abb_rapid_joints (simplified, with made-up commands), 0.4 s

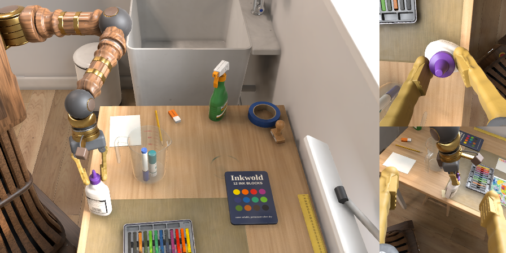R joints 136 52 74 132 104 29 30, 377 -29 399, 37 79 -49, 87 -48 -11, 100. L joints 103 37 73 103 85 63 40, 525 125 147, 30 -16 -94, -48 -88 0, 28. Torso joints 330. Camera 1199 -274 1062, -47 54 -69, 74 68 3
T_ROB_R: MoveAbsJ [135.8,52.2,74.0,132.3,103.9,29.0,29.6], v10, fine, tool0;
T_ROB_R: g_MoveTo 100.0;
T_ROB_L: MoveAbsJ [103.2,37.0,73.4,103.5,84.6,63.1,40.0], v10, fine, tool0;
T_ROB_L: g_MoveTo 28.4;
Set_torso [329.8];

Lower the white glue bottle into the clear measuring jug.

T_ROB_R: MoveAbsJ [135.9,52.3,74.0,132.4,103.8,29.0,29.7], v10, fine, tool0;
T_ROB_L: MoveAbsJ [104.6,37.4,74.1,103.8,85.8,64.2,39.9], v20, fine, tool0;
T_ROB_L: g_MoveTo 23.5;
